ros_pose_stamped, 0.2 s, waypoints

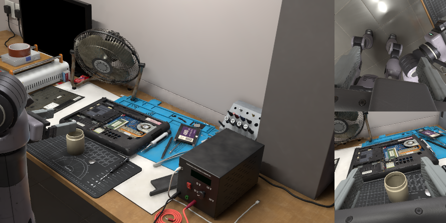R 457 -285 133, 70 -68 -21, -69 -72 0, 94. L 399 -61 309, 0 0 -100, 0 -100 0, 94. Camera -641 -491 762, 88 -8 -47, -6 -100 6
right_pose: {position: {x: 0.4569, y: -0.2850, z: 0.1334}, orientation: {x: 0.720, y: -0.291, z: 0.584, w: 0.236}}
right_gripper: {position: 0.0940}
left_pose: {position: {x: 0.3991, y: -0.0607, z: 0.3085}, orientation: {x: 1.000, y: 0.001, z: 0.000, w: 0.000}}
left_gripper: {position: 0.0940}

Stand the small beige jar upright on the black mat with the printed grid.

right_pose: {position: {x: 0.4534, y: -0.2811, z: 0.1532}, orientation: {x: 0.727, y: -0.294, z: 0.575, w: 0.233}}
left_pose: {position: {x: 0.3991, y: -0.0609, z: 0.3084}, orientation: {x: 1.000, y: 0.001, z: 0.000, w: 0.000}}
